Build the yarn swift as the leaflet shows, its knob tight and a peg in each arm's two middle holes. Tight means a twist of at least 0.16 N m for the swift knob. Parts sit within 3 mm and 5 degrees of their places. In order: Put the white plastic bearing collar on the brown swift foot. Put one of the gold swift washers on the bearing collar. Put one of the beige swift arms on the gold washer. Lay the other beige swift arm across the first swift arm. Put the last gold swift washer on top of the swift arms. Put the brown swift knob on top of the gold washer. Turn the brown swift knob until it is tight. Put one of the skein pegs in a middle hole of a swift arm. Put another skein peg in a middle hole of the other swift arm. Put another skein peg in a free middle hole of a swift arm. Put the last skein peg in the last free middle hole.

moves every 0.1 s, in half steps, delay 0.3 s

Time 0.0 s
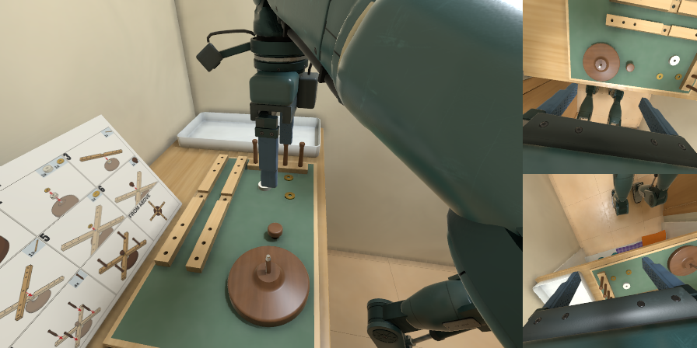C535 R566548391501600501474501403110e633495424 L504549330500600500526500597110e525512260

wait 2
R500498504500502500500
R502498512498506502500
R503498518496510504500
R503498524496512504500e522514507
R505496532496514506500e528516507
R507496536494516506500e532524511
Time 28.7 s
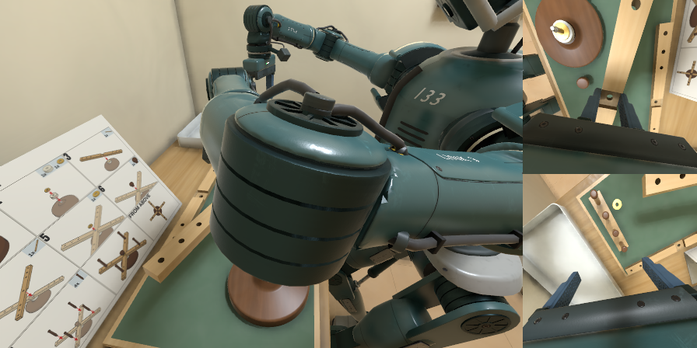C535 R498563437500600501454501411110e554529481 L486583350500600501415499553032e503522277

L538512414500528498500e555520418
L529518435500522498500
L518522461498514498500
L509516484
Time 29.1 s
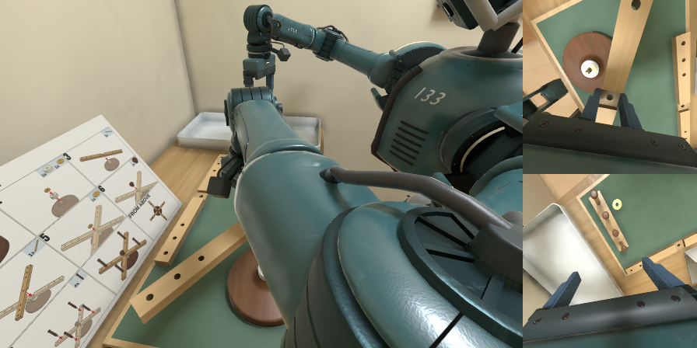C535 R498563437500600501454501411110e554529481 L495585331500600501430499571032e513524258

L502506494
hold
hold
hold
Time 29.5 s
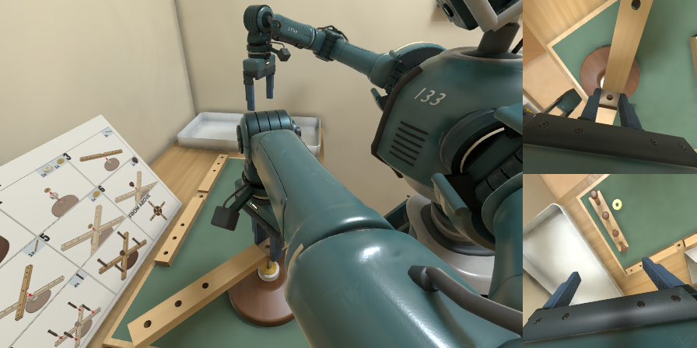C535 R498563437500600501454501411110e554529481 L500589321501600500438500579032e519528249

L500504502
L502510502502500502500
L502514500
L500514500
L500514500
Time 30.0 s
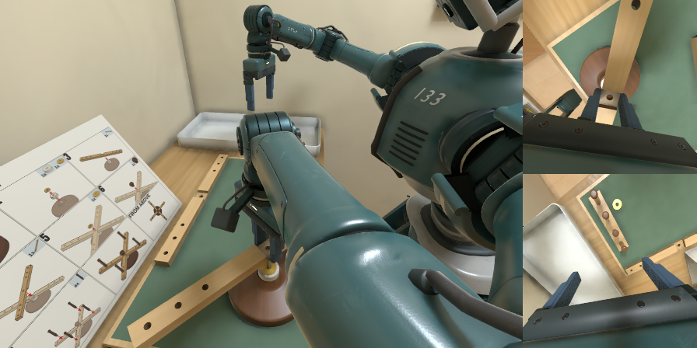C535 R498563437500600501454501411110e554529481 L500590321501600500438501579032e519528249

L500516500
L500518500
L500522500
L500528500
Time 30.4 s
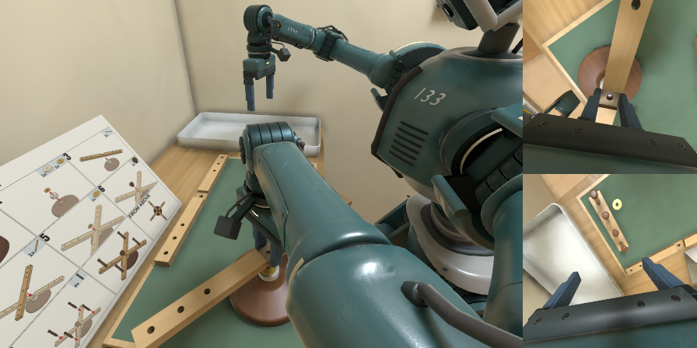C535 R498563437500600501454501411110e554529481 L500592321500600501438499579032e519530248

L500528500
L500518500
hold
hold
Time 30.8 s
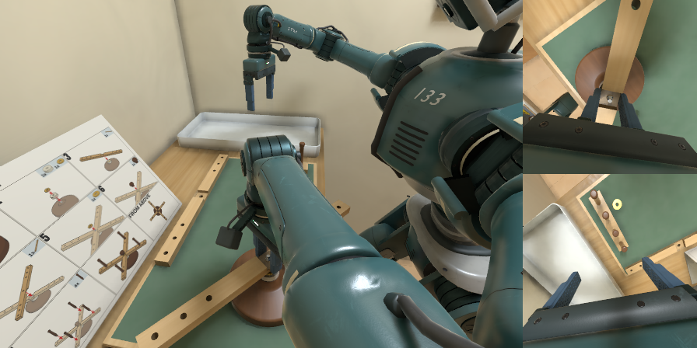C535 R498563437500600501454501411110e554529481 L500598321500600501438499579032e519532249

hold
R487510487500510500496 L500504500500502500514
R475520471500520500490 L500498500
R462530460500528500500 L500478500500498500500
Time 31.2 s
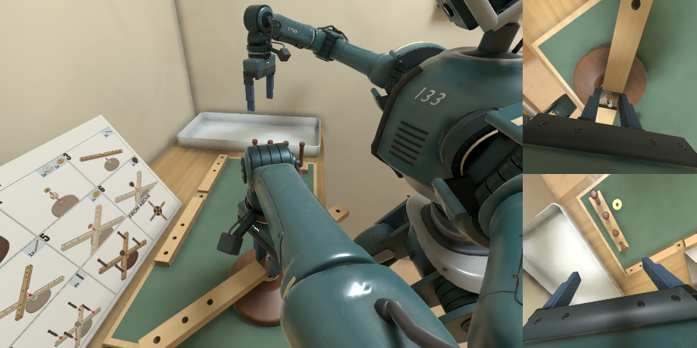C535 R498563437500600501454501411110e554529481 L500600321500600501438500579032e518533249

R458534454500534500493 L500454500502496500516
R456536450500536500500 L500446502502484498500e508474498
R454538448500538500494 L502452502504472496513
R454538450500538500500 L500458506504466494500
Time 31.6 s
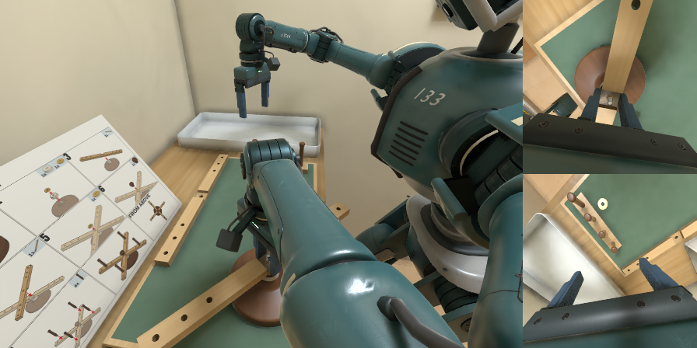C535 R492568430501600501440501420096e549530478 L500597321500600501438500578033e519532249

R456536450500536500494 L497460512504464494500
R456538450500536500500 L495460520504462494500
R454538448500536500493 L493462526504462494500
R454536448500536500500 L493464528504464494500
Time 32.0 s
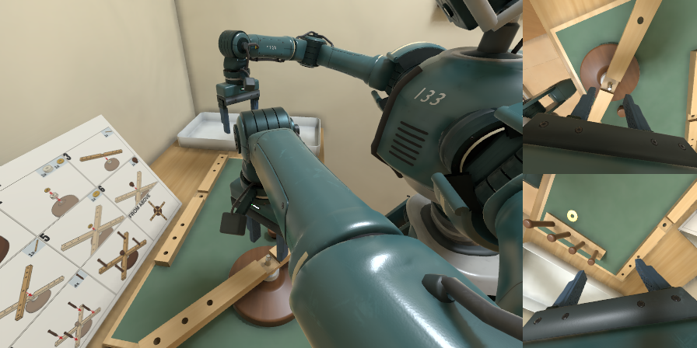C535 R482575419501600501420501440083e538532469 L500587322503600504423500564050e520528248

R456536450500536500494 L493464526506464494503
R456538450500538502500 L493462526506462494500e495476516
R456538450500538502494 L493462528504462494503
R456536450500536500500 L491464528504462496500
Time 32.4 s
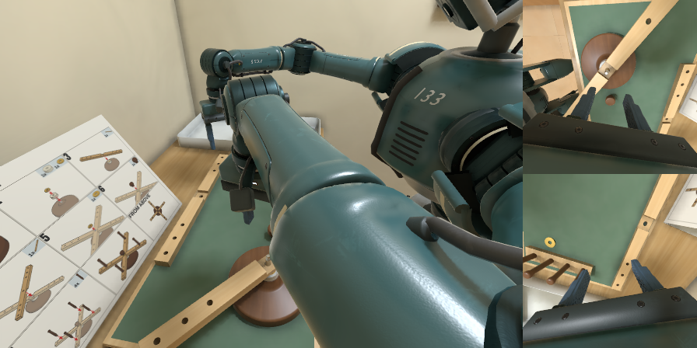C535 R472584408501600501407502464070e528534458 L499578327506599508408502540050e518524251

R456538450500536500494 L491464528504464496500
R456538450500536500500 L491462528506464494500
R458536454500534500500 L491462528506462494500
R469534465500526502500 L491464526504462494500
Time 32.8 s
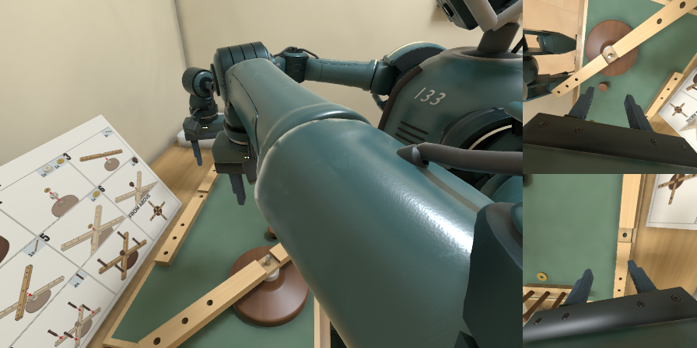C535 R463591398501600501401501489063e521538445 L497571332507599512401505515055e517519255

R481532479500518502500 L491464528504464494504
R492520492500510500500 L493464528504464496500
R496506498500504500497 L491464528504462496503
L491462528506464494500e503472518
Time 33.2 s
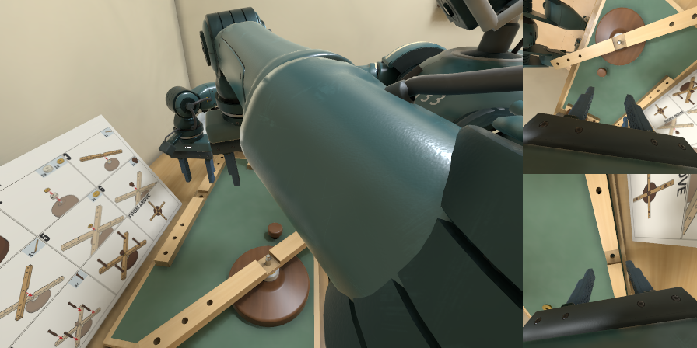C535 R454599388501600501401501515057e517542430 L495562339508598518402511483055e515515259

R500500500 L491464526506466494500e503474516
L493470520504472496500
L495480514502480498500
L498490508500488500500
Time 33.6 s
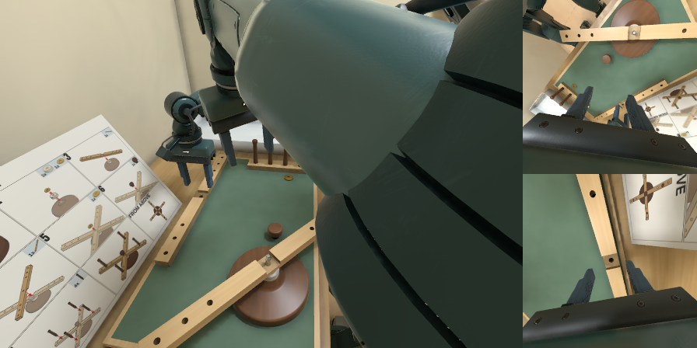C535 R453601387501600501402501518057e516544427 L493554345506597523411516458059e515510263

L500498502500496500500
hold
hold
hold
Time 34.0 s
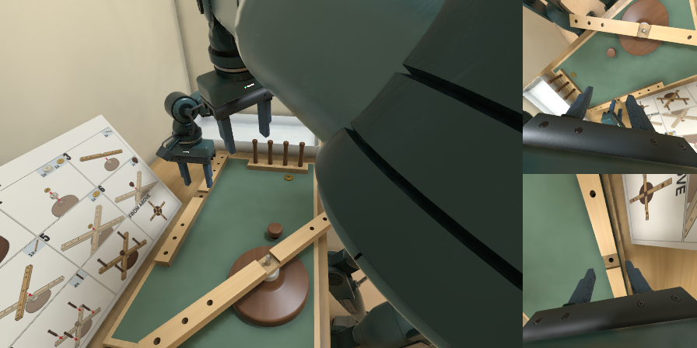C535 R453601387501600501402501518054e516544427 L492550348504597525417517446059e515507265

hold
R498518502502498502496
R498536502502498504494
R498544502502498502500
R498540502
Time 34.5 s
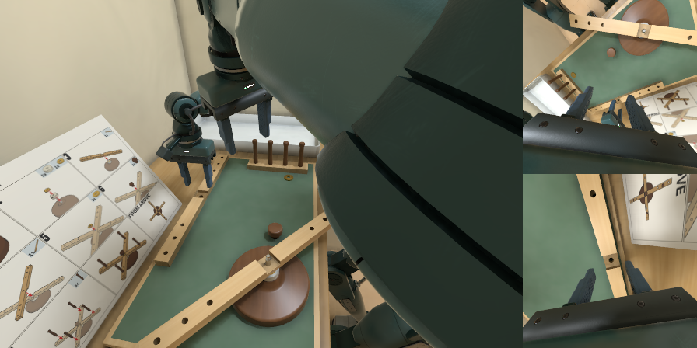C535 R453601387501600501402501518054e516544427 L492550348504597525417518447059e515507265

R500538500500498500500
R500534500
R500520500
hold
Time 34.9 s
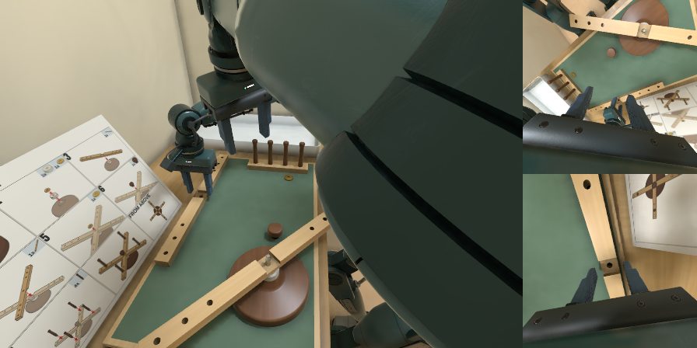C535 R453609387500600502401499516048e516548427 L492550348504597525417518447059e515507265

hold
R500502500500500500460
R500502500500500500460
R500502500500500500460
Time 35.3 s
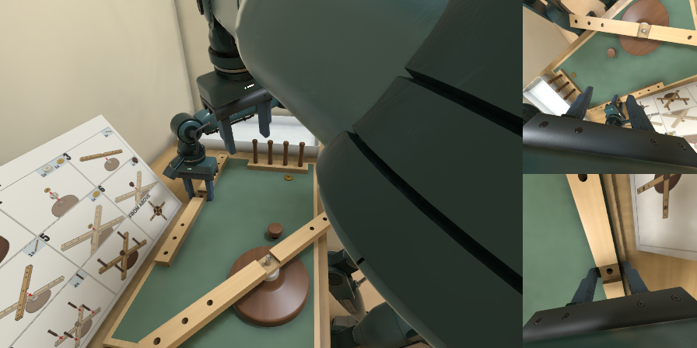C535 R453613387499600502401499516048e516550426 L492550348504597525417517447059e515507265

R502502500500500500463
hold
hold
hold
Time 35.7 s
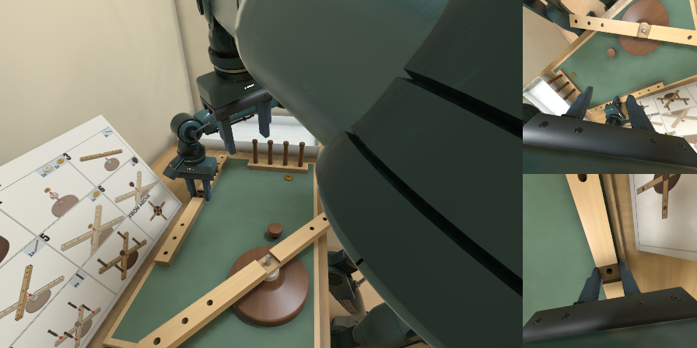C535 R453614387499600502401499516032e516550426 L492550348504597525417518447059e515507265

hold
R502472500
R500440500
R498410500
R504400498498502496500
R516410495496510488500
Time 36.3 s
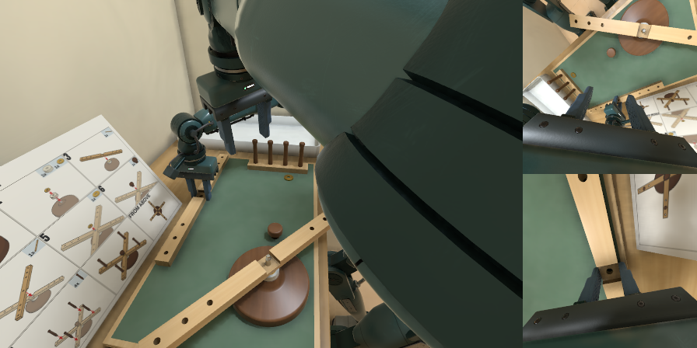C535 R453613387499600502401499516032e516549427 L492550348504597525417518447059e515508265

R530430493493518480500
R538454490493522476500
R540468492493526474500
R538476492491526474500
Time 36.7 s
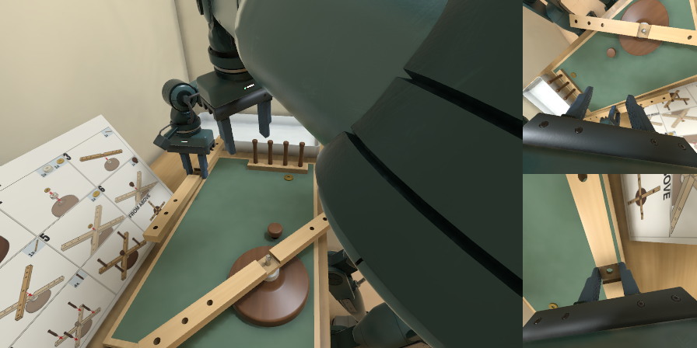C535 R454594387501600501402501518032e516539428 L492550348504597525417518447059e515507265

R534480493489526474500 L500500502502498500500
R532480493489526474500 L500500502506494496500
R528480495487526477500 L502498502512488492500
R522482495485526479500 L502498504517482487500
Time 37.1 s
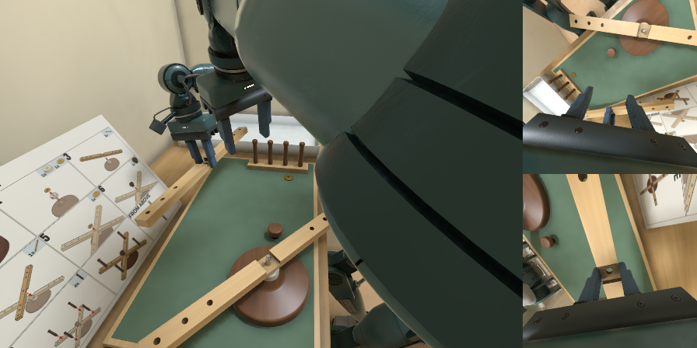C535 R463584385520598493410521537032e516537428 L492550348504597525417518447059e515507265

R520484495485526479500 L502498506521478485500
R518482495483526479500 L500498506523476483500
R516480495483526479500 L500496506525476483500
R516478495481526481500 L502496506523478483500
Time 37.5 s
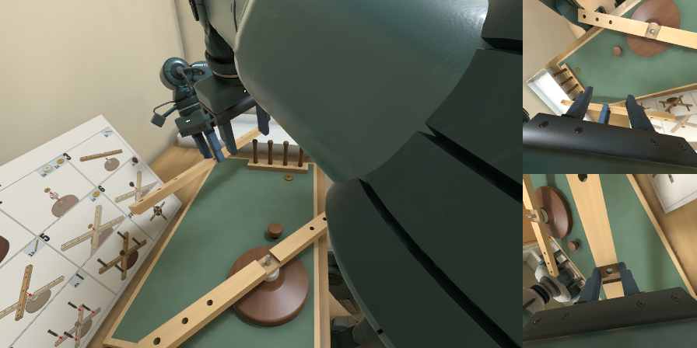C535 R469580384534591477424540551032e517539431 L492550349507594534424527441059e516510262

R518474495479524481500 L502496506523478483500
R518468497479526483500 L500496506523478481500
R516468495479526483500 L500496506523480479500
R518466495477526485500 L502496506523480477500
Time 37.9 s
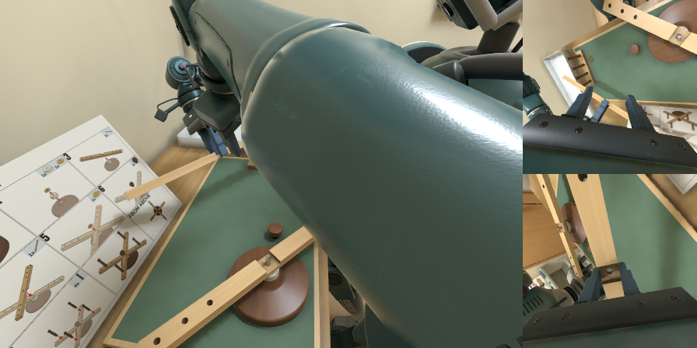C535 R473577383541582459443558558032e518542437 L492549350511585551439547436059e518515255

R520464497477526487500e524514555 L502496504521480477500
R520460497475526487500 L500494504521482477500e515520477
R520460495475526487500 L500494504523484475500
R520462495476526489500 L500494504525486477500
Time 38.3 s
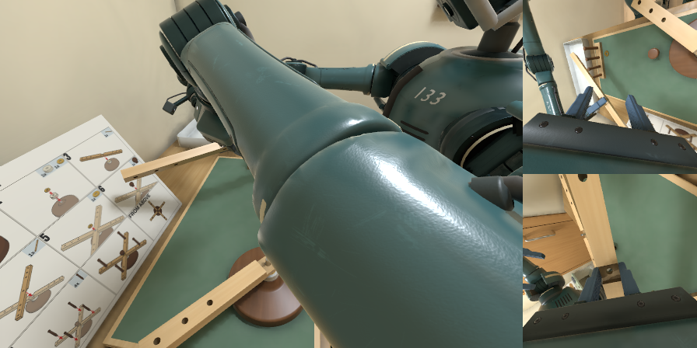C535 R476571382540570441461572558032e522547447 L492548351513574565456564437059e521521250

R522460495476526491500 L502494504527486479500
R520458497474526493500 L502492504531490481500
R518460497474526495500 L500492504533494485500
R516464497474526495500 L498492504534496489500
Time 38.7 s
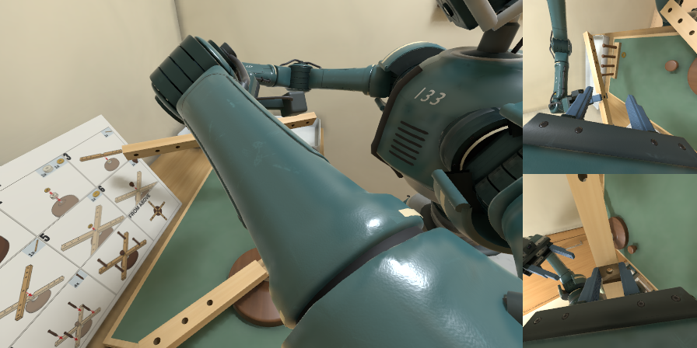C535 R482562380531552420481585549032e529550459 L492547352516557580480582446059e523526245

R512464498472526497500 L500490504536498491500
R508464500472526497500 L502490504538500490500
R506466500474526499500 L502490510538500492500
R504468500474524501500 L506492538534500495500
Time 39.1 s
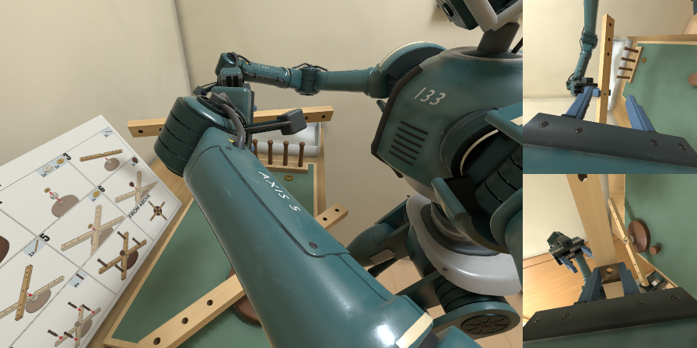C535 R485554379517536408492593536032e539555470 L493546353516537591492593464059e526534241

R502470502474524501500 L511492564528500495500
R502476502478520501500 L513496568518500495500e461516534
R502484502486514501500 L510498554e467504531
R502490500492506500500 L505498528e483500517
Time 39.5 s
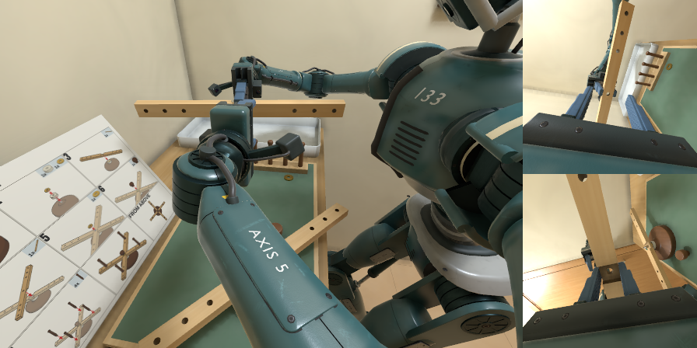C535 R487547379498517401499599517032e548560476 L493544355517510598498599490059e526543241

L502500510
R500498498
hold
hold
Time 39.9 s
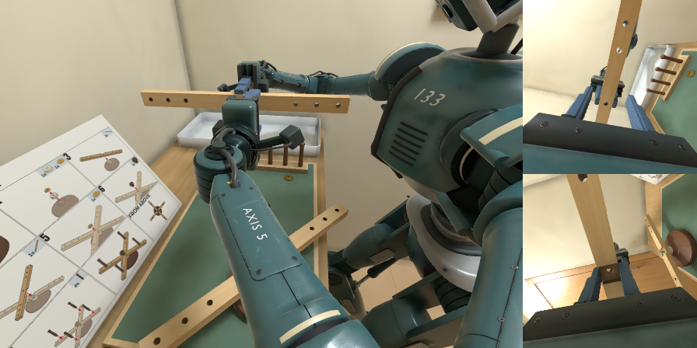C535 R488542379485502401500600502032e553563478 L495543368517499598500600501059e519545247

hold
L497498520500498500493
L496498540500498500488
L498498550
L500498548500498500500
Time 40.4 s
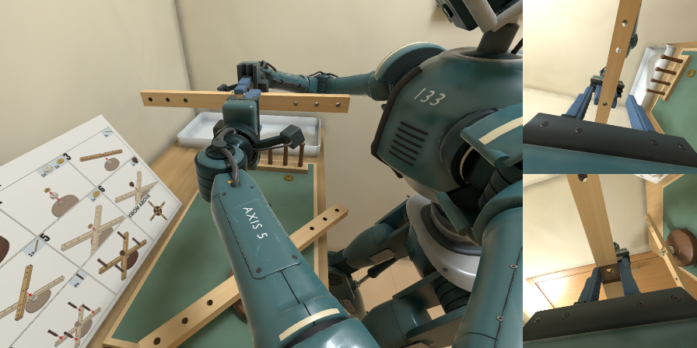C535 R488542379485502401500600502032e552564478 L495543368517499598500600501059e519545247

L504500542
L506500536
L503500522
hold
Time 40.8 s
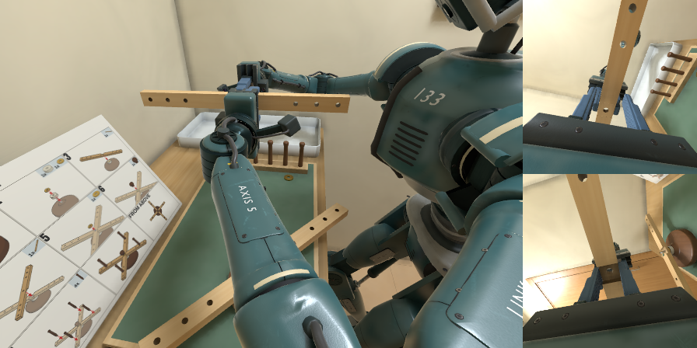C535 R488542379485502401500600502032e552564478 L495542378516499599500600501047e513545254

L500500500
L500500500500500500460
L502500500500500500460
L502500500500500500460
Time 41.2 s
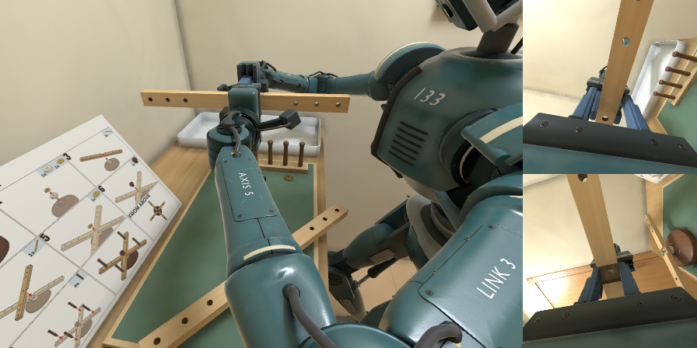C535 R488542379485502401500600502032e552564478 L495543383516499599500600501047e510545258

L500500500500500500464
hold
hold
hold
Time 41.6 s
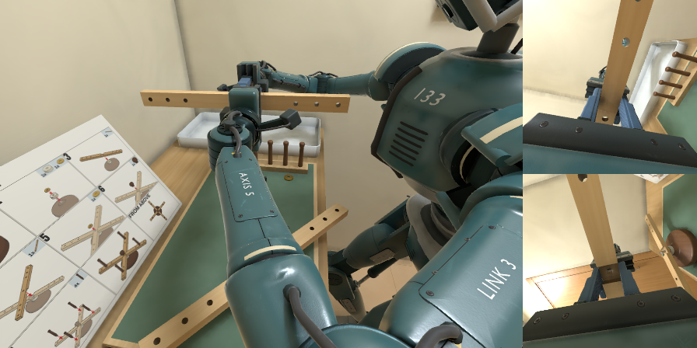C535 R488542379485502401500600502032e552564478 L495543383516499599500600501032e510545258

hold
R500500500500500500522
hold
hold
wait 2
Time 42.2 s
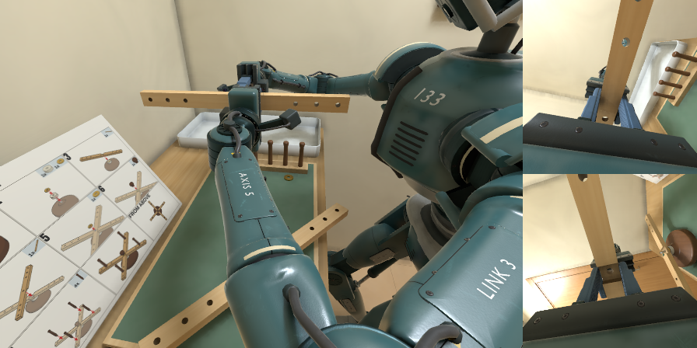C535 R488542379485502401500600502040e552564478 L495543383516499599500600501032e510545258

hold
R505500514
R508500542
R507504562508498504500 L502504492494502502500
R499512566518492507500 L505514480488504506500
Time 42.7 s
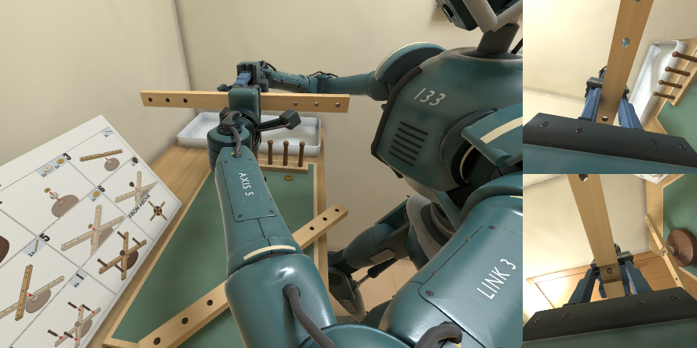C535 R488542379485502401500600502054e552564478 L495543383516499599500600500032e510545258

R491514560526488509500 L509524468481508513500
R486516553530486511500 L510532458475510517500
R484518547533486513500 L510534450471512517500
R484520545533484513500 L510536448469512517500
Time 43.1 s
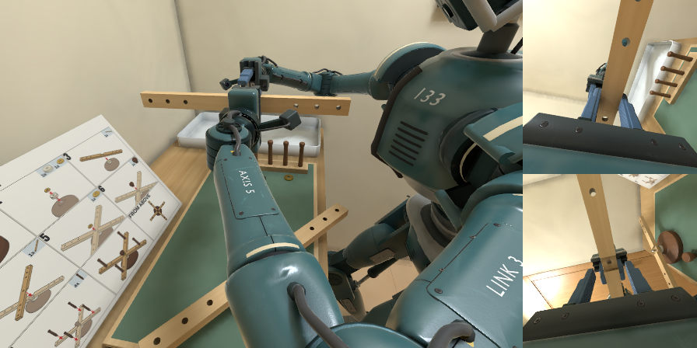C535 R489543388486506401498600506054e557562481 L495543382517503599499600497032e511543257

R482518545531484513500 L508536448469512517500
R482518547530486511500 L510536448469512517500
R484518547532486511500 L510534448471512517500
R484518547533486513500 L510534448471512519500e519470487
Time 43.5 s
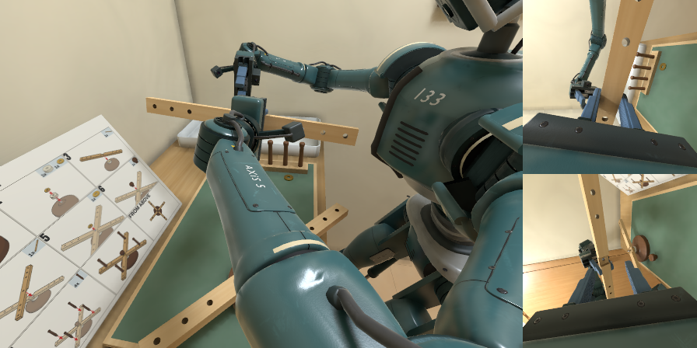C535 R485547401496530405486594531054e553556480 L498551371524527593485596476032e516534251

R482518547533486513500 L508534446469512519500e518470491
R482518549533486513500 L508534446469512517500e518478489
R482518549533486513500 L508534446469512517500e516482491
R480518549531486513500 L508534446471512517500e516484491
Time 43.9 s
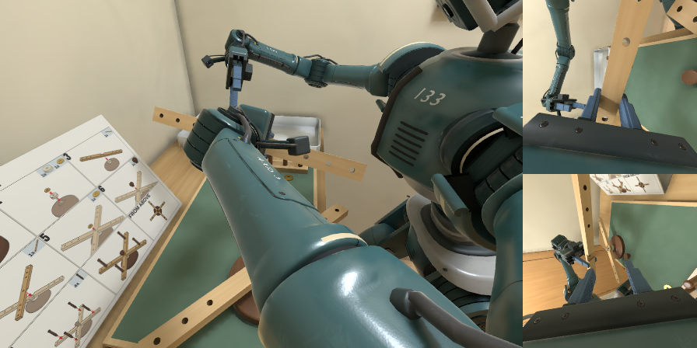C535 R481550411502549413475585547054e547550478 L500558361527547584472587460032e520527248

R480518549531486513500 L508534444471512517500
R480518549532486511500 L508532444471514517500
R480516551532486511500 L506530446469512517500
R480516551533486513500 L506532446469512517500
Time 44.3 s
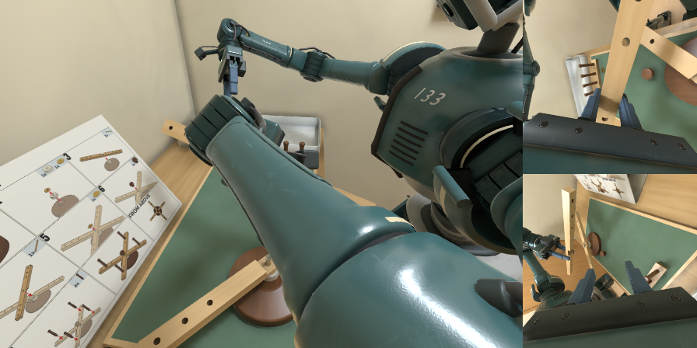C535 R476555423505571430460566564054e543544474 L502567347525571565455569443032e524523246

R480516551533486513500 L506532444471512517500
R478514551533486513500 L506530442471512517500
R480514551531486513500 L506530444469512517500e512488494
R480514551531486513500 L506528446469512517500e510488496
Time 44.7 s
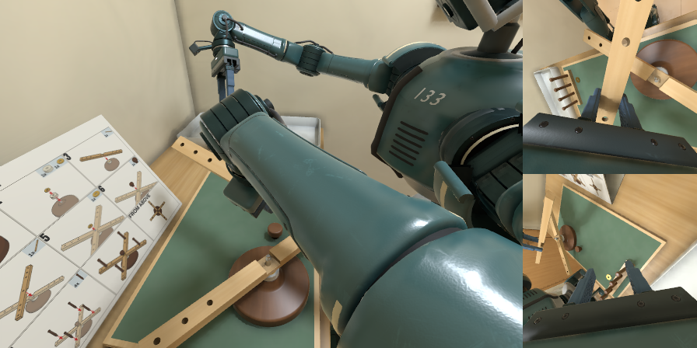C535 R471558434504586449447545572054e539539471 L504574335521587545442548434032e527521244

R482512545528488511500 L506530446471512517500e510494496
R485508533522492509500 L504536448471512517500
R491506520514494505500 L502538460475510515500
R494502510 L501540478480508511500
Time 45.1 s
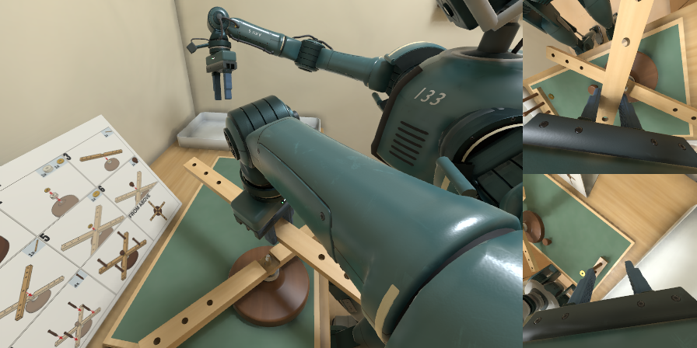C535 R467561446500596471436522573054e537535469 L505581323512597522431524432032e529519243

R498500502 L500532490488506506500
L500516498494502504500
L500502500
hold
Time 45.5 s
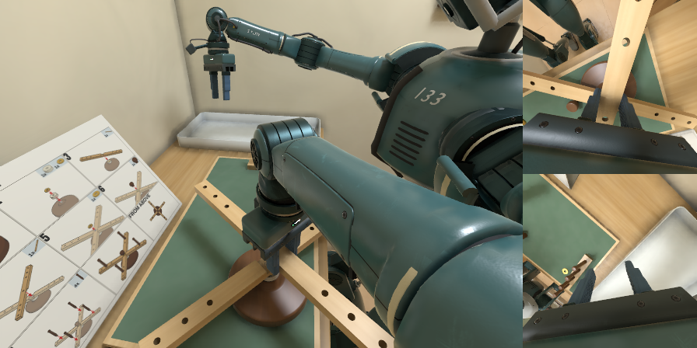C535 R464562451497598482432511572054e537533468 L506590314502600503424503435032e529519243

hold
hold
hold
L500504502502502500500
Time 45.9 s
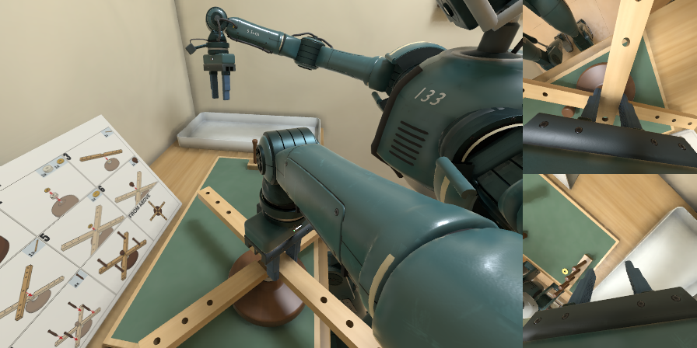C535 R464562451497598482432511572054e537533468 L506592314500600500423500436032e528519244

L500510502
L500514502502502500500e498518494
L500514502502504500500e498522492
L500514500
L500514500
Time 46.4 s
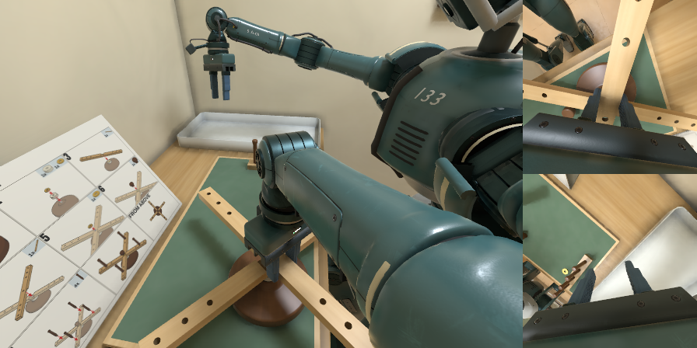C535 R464562451497598482432511572054e537533468 L506593314500600501423501437032e528520244

L500516500
L500514500
L500508500
hold
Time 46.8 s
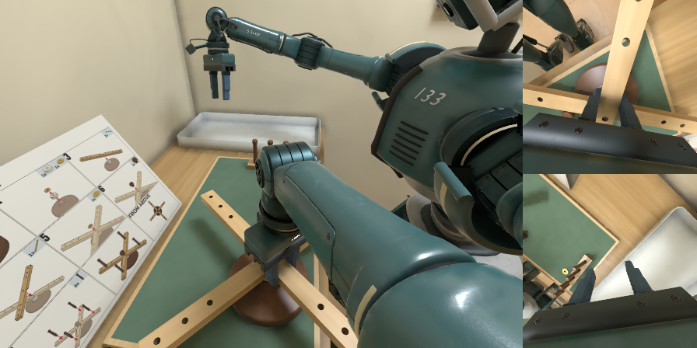C535 R464562451497598482432511572054e537533468 L506597314501600501422501438032e527523243

hold
hold
L500504500
L500510500
L500508500
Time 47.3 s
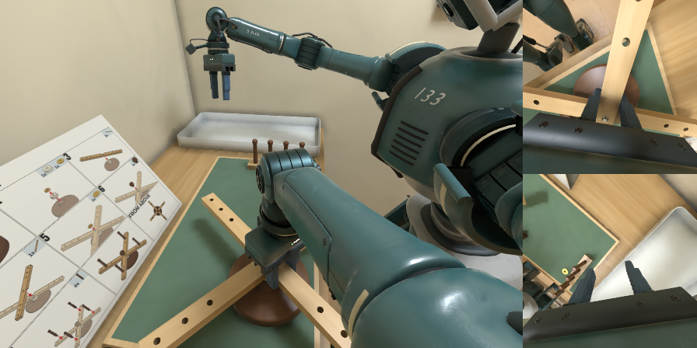C535 R464562451497598482432511572054e537533468 L506598314501600501422501438032e526524244

hold
L500500500
hold
hold
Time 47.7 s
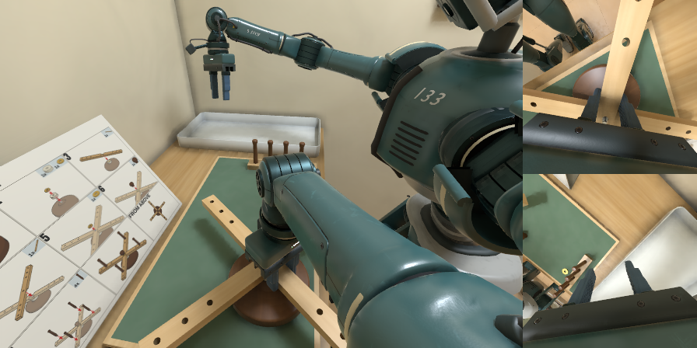C535 R464562451497598482432511572054e537533468 L506600314501600501422501438032e526525244

L500504500
L500508500
L500506500
L500502500500500500515
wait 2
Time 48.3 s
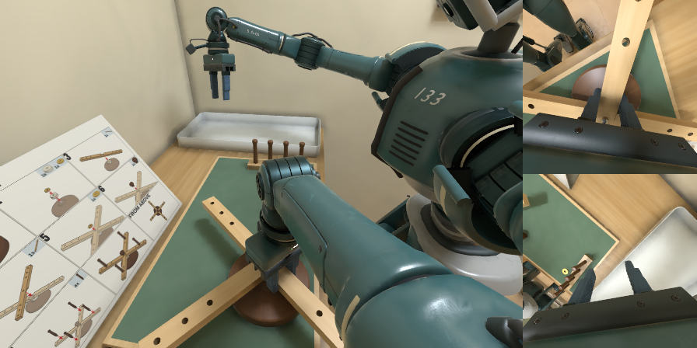C535 R464562451497598482432511572054e537533468 L506601314500600501422501438032e526525244

hold
L500496500
L500474500
L500450502500504500500
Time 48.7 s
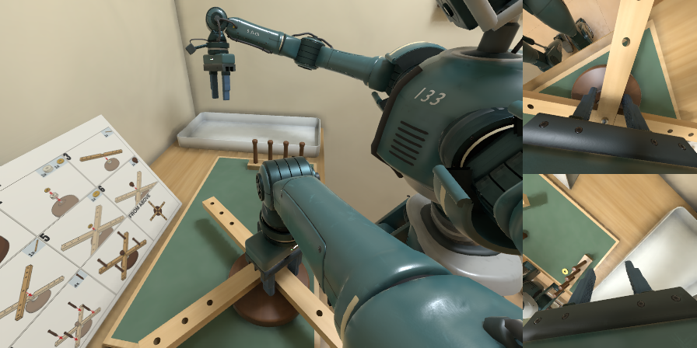C535 R464562451497598482432511572054e537533468 L506601314501600501422501438047e526525244

L503432514502514500500
L505430528500524500500e495462518
L509460560500530500500e464456550
L512496590500528500503e437462581
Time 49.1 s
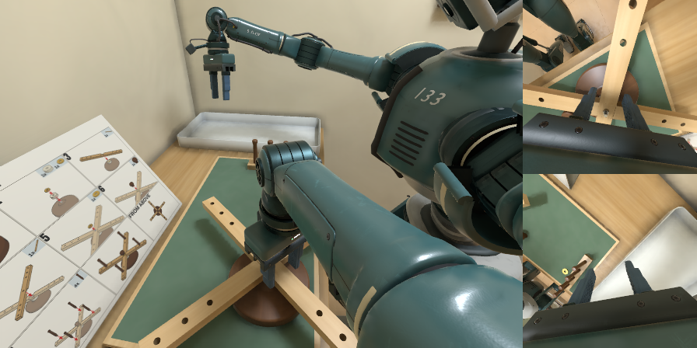C535 R464562451497598482432511572054e537533468 L506596314501600501421501439047e527524243

L514516601500528500500e430470599
L514520605500528500500
L512518604500526500500
L514518603502526500500
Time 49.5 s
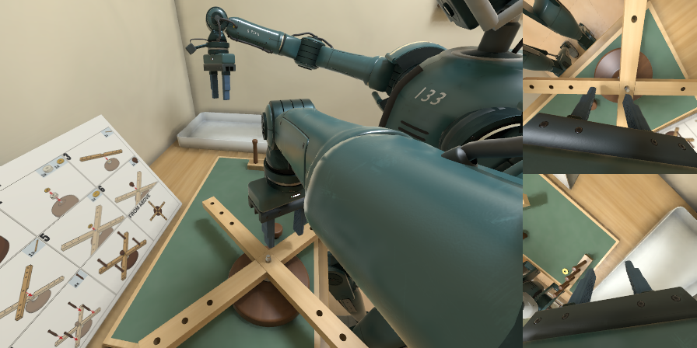C535 R464562451497598482432511572054e537533468 L508587329501600501409501458050e520515253

L514518603502526500500
L514518603502528500500
L512518606502528500500e479508609
L512518604502526500500
